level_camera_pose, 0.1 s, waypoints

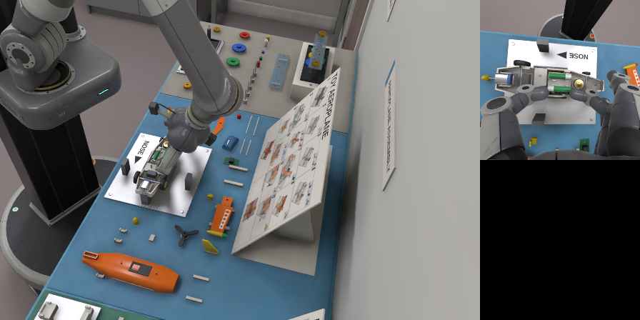R -127 819 741, -44 88 18, 24 -7 97, 35, tips 0 -32 158, 30 94 177, 0 27 160, -30 95 176. Base. Camera 887, 5 75 66, 100 -7 0
R468705435456588518524493597035t500500500i500500500m500500500r500500500 B500500500

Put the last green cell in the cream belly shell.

R468705435456588518524493597020t500504498m500494498
